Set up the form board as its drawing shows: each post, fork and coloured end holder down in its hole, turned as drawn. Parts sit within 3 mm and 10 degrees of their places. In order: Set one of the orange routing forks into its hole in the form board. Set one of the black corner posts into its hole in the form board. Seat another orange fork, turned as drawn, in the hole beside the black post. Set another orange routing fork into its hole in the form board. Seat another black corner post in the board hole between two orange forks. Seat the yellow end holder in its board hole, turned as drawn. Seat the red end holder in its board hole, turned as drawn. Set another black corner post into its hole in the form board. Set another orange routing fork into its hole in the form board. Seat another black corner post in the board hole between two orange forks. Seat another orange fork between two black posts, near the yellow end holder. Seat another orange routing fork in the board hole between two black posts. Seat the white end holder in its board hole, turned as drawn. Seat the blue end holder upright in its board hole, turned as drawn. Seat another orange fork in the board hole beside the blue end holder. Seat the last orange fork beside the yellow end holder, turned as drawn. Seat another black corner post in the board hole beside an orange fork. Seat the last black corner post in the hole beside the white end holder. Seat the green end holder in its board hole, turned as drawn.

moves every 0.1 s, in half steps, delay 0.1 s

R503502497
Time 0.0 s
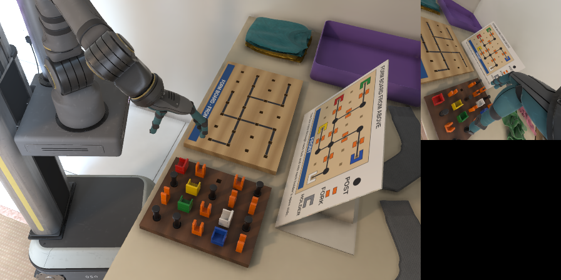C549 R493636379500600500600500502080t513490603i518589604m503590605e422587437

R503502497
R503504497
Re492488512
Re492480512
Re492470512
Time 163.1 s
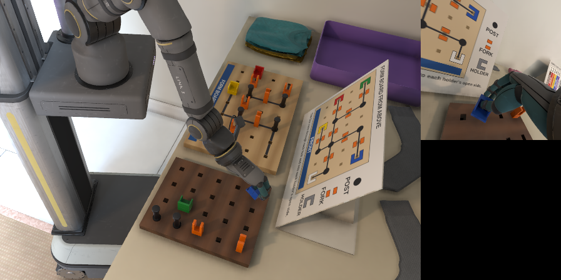C549 R541680372536593504561480424009t513528605i518550606m504551605e476573407

R489508500503454494500
R489510500503452494500
R492508500503452494500
R492508500503452494500t504519493i499487495m500495498
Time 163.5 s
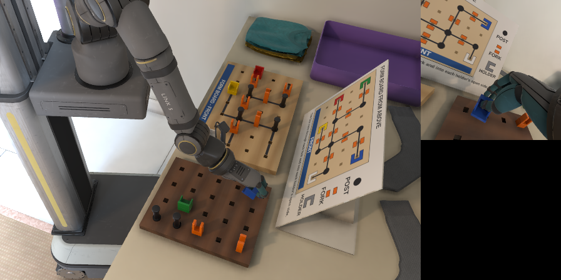C549 R539680373536592515578479442009t513528605i518550606m504551605e467576397

R493508499503454494500
R494510497503454494500
R494510497503454494500t504516495i498489496m500496499
R497510497503454494500t503514495i498490496m500497499
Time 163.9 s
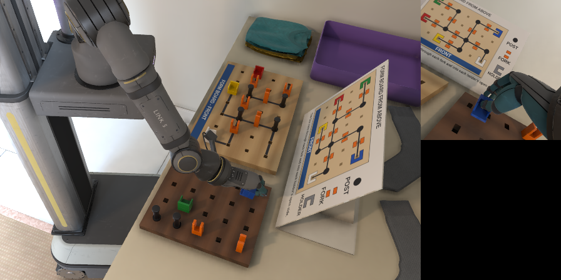C549 R538681374534591525590476463009t513528605i519550606m504551605e460582390

R497510497503454497500
R499510499503454497500
R497510497506454497500m500498499
R496512499506456497500
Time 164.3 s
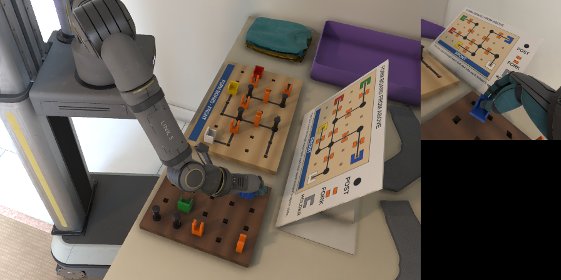C549 R537682374529589534596474487010t514528605i518550606m504551605e462587388

R496514499506458497500
R496518499504468498500
R499522499501480499500
R499522499
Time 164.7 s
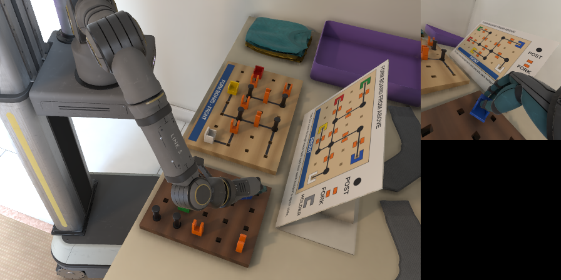C549 R536684375521588543596473508010t514528605i518550606m504551605e466593387

hold
hold
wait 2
R503506497
R503508497t501513496
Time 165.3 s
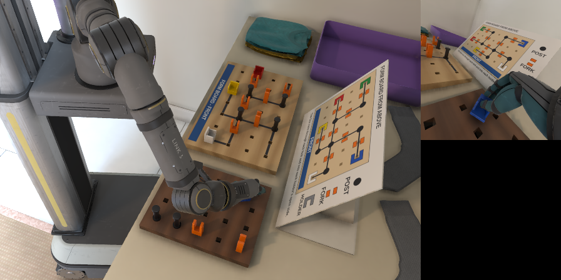C549 R535686375521588543596472510010t514528605i518550606m504551605e467596386

R503512497
R501514496
R501514496
R501514496
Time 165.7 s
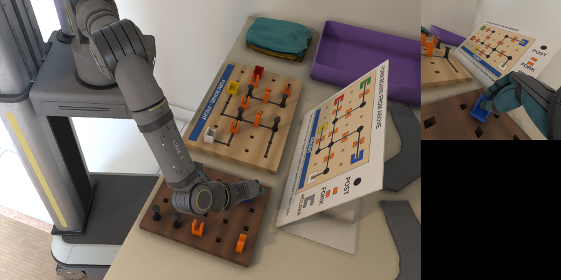C549 R535687375521588543596472510010t513528605i518550606m504551605e467597386

R503512497
R500504497t502515495i499488496m500497499
R501502496t502516495
hold
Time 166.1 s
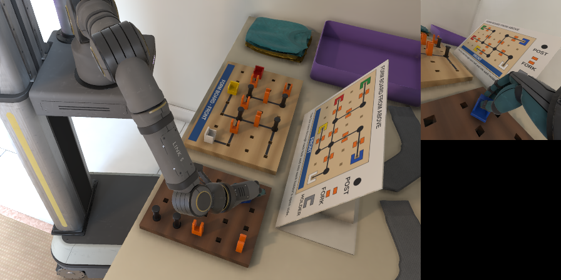C549 R536688375521588543595472510010t513528605i518550606m504551605e467598386

hold
Ri500487495
hold
Rt502513496i500489496
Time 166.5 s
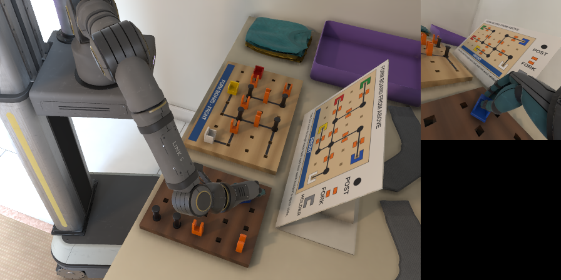C549 R535688375521588543596472510010t513528605i517551606m504551605e467597386

Rt501506499i499496499m500499500
Rt501500500i499501500m500501500
Rt500499500i499502500
Rt500499500i499502500m500502500
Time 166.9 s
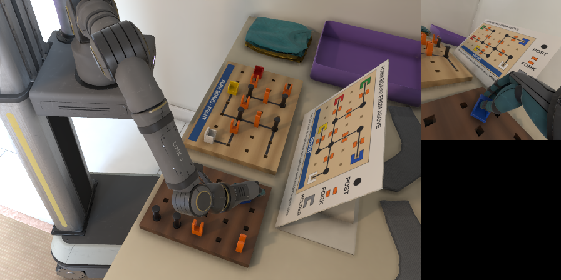C549 R535688375521588543596472510011t513527605i518551606m504552606e467597386

Rt500498500i500502500m500503500
Rt500495500i500505500m500505500
Rt500494499i500506499m500506499
Rm500504499
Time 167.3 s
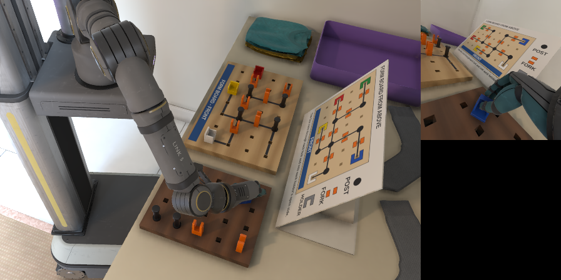C549 R535688375521588543596472510017t513525605i517554606m503555606e467597386

Rm500502500
Ri500501500
hold
hold
R501480496501500501500
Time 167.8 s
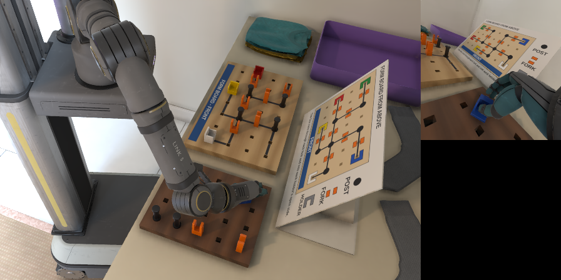C549 R535688375521588543596472510026t513520604i517559605m503559605e467597386

R501462496501502501500
R501454496504510504500
R501466499507520507500t500497500i501503500m500503500
R500480497510528507500t500493500i501507500m500507500
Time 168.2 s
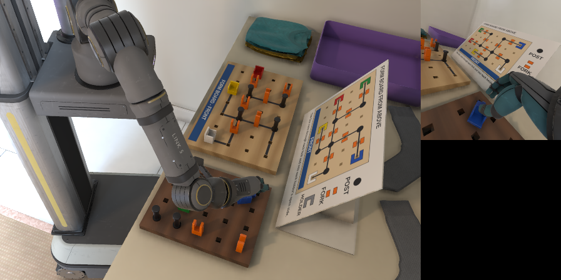C549 R535682375521588543596474507026t513520604i517559605m503559605e467593387

R500486497512532508500
R500488497513532507500
R501488496513532507500
R500488497513532504500
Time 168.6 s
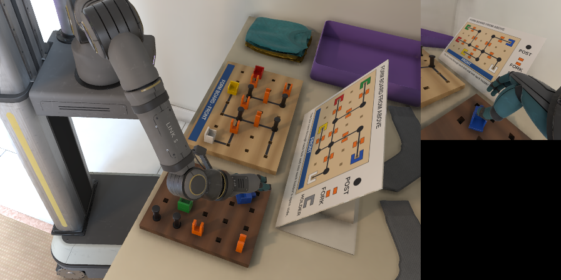C549 R535679375525586545597478489039t513514604i518565605m503565605e465587389

R501488496513532504500
R500486497513532504500
R500486497513530504500e479468511
R500486497513532504500e476468511
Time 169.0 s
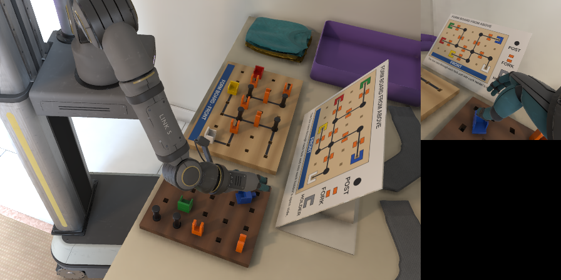C549 R536676375531583546593482470039t513514604i518566605m503566605e463583390

R500488497514532502500
R500488497514532502500
R500488497513532501500
R498488496513530501500
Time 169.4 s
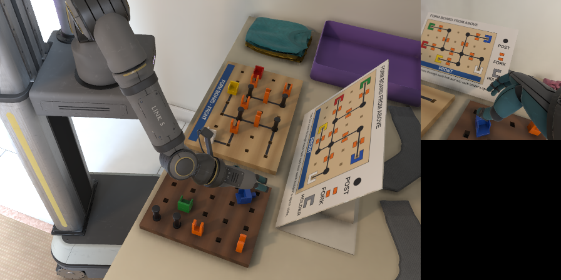C549 R535674375539580546587486452039t513513604i518566605m503566605e460579391

R500490497514532499500
R498490496514532499500
R500492497513532498500
R500492497513532498500
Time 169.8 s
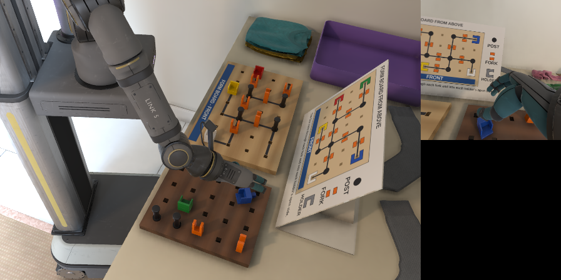C549 R535671375547577544576490436039t513513604i518566605m503566605e458576393

R498492496514532497500
R497494497514532497500
R497492497513530495500
R499494499513530495500
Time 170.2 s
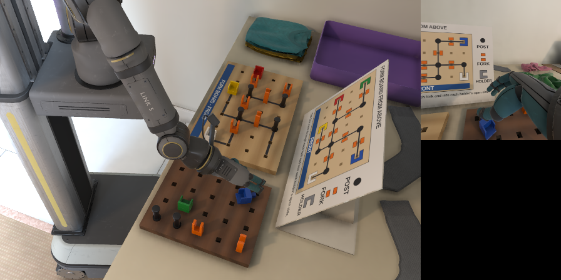C549 R535670375556572540563494423039t513513604i518566605m503566605e456574395

R499494499511532494500
R499496499512532492500
R499496499512532492500
R499496499512532492500
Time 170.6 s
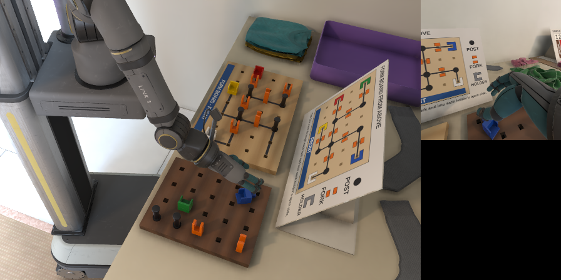C549 R535668375565568534548498412039t513513604i518566605m503566605e457571397

R499496499510532493500
R499498499510532493500
R499498499508532491500
R497496500508528491500
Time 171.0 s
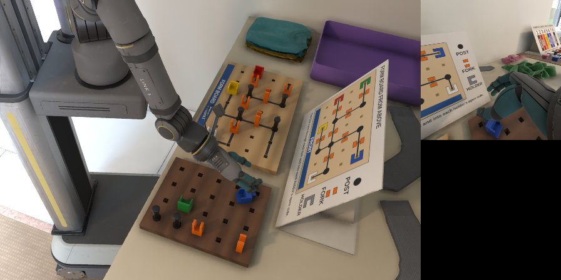C549 R535667375573563525531502405039t513513604i518566605m503566605e459570399

R496492499508524491500
R490492499505516494500
R486496498
R487498496
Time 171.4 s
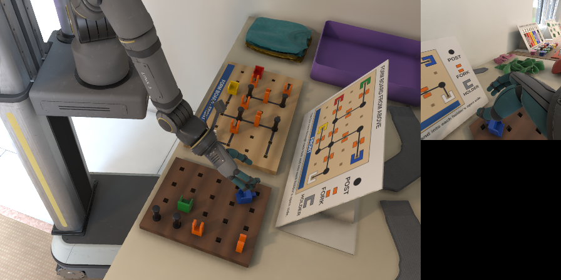C549 R534665375579559518519504402039t513513604i518566605m503566605e461569401

hold
hold
hold
R500508497500502500500
R497516497500504500500
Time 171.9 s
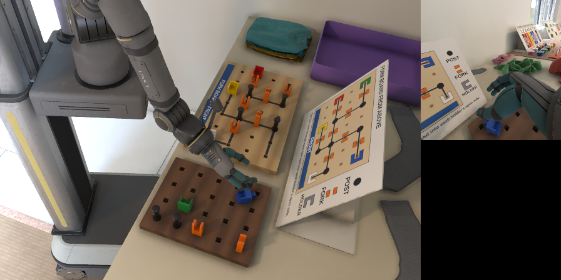C549 R532665375579559517518504402039t513513604i518566605m503566605e460568402

R496534496
R497552497
R500564497501502499500
R500568497
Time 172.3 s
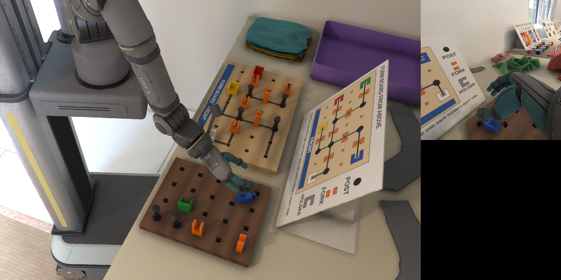C549 R532670375580558516517504401039t513513604i518566605m503566605e461571400

R500570497
R501566499
R501548499
hold
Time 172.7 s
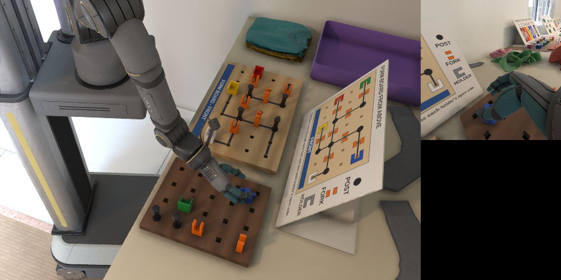C549 R532681375580558516516504401039t513513604i518566605m503566605e465580393

R500510497
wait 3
R501506499
R501510499
R501514499
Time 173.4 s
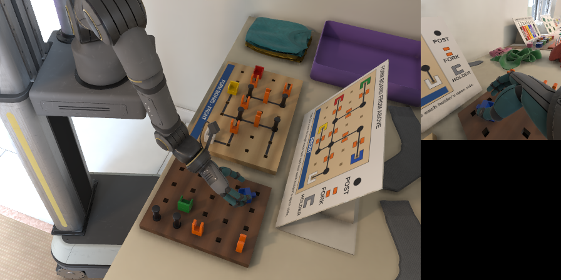C549 R532682375580558515516504401039t513513604i518566605m503566605e466582392

R501516496
R501518496
R501518496
R501518499
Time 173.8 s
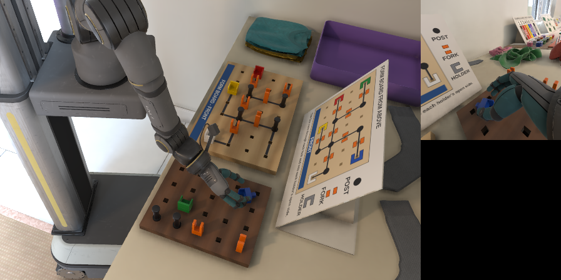C549 R532684375580558516516504401039t513513604i518566605m503566605e467584391

R501518499
R501518499
R501520499
R500518497
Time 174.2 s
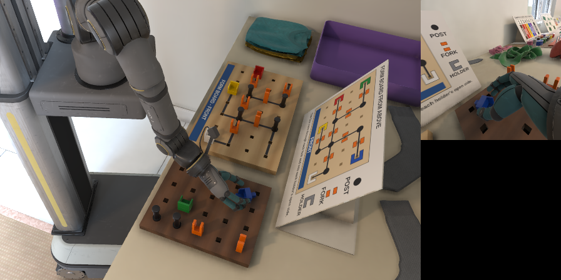C549 R532687375580558515516504401039t513513604i518566605m503566605e468587390

R500518497
R500516497
hold
hold
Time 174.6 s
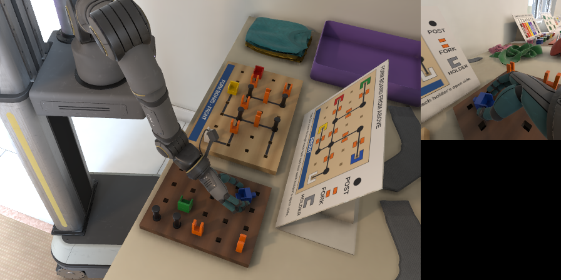C549 R532689375580558516516504401039t513513604i518566605m503566605e468589390

hold
hold
Rt500505500i500495500m500495500
hold
Rt500505500i500495500m500495500
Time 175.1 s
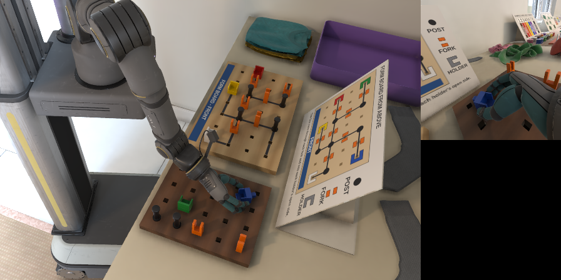C549 R532690375580558515516504401036t513515604i518564605m503564605e468589389

Rt500504500i500495500m500495500
Rt500504500i500495500m500495500
Rt500501500i500495500m500494500
Rt500502500i500499500m500499500
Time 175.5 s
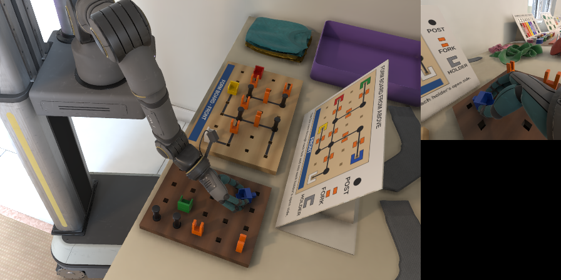C549 R532690375580558515516504401027t513518605i518558605m503559606e468589389

Rt500509498i499496499m500498499
Rt501516496i499493498m500497498
Rt501518495i499491497m500495497
Ri500489497m500493498
Rt501516496
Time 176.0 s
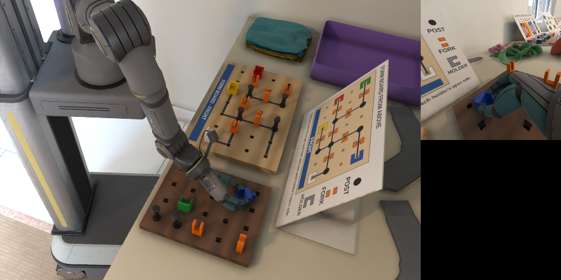C549 R532690375580558515516504401025t513520604i517558605m503558605e468589389

hold
hold
hold
R501484499
R501462499500500503500
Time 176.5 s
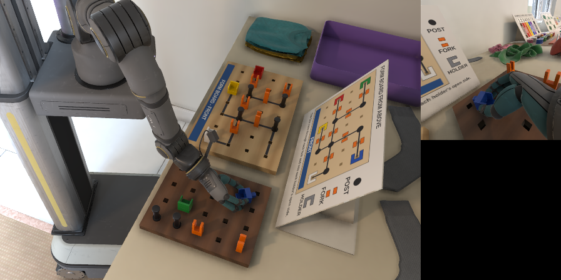C549 R532690375580558515516504401025t513520604i518557605m503558606e468589389

R501438499499498504500
R503426497499494510500
R503432497496488516500
R504444496497484521500
